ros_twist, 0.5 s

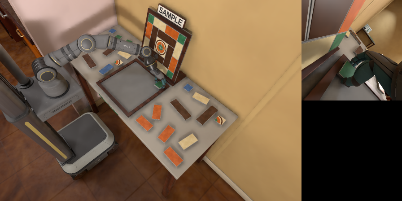R 549 -370 28, -5 -13 -99, 2 -99 13, 43, tips 12 9 104, 18 65 105, 4 65 105. Base. Camera 5 -883 960, 38 41 -83, 75 -67 1

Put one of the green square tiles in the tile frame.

twist: {linear: {x: 0.000, y: -0.007, z: 0.001}, angular: {x: 0.00, y: 0.00, z: 0.00}}
gripper: {position: 0.049}
thumb: {thumb_x: -0.002, thumb_y: -0.028, thumb_z: 0.001}
index: {index_x: 0.001, index_y: 0.018, index_z: 0.001}
middle: {middle_x: 0.000, middle_y: 0.017, middle_z: 0.003}
cmd_vel: {linear: {x: 0.000, y: 0.000}, angular: {z: 0.000}}
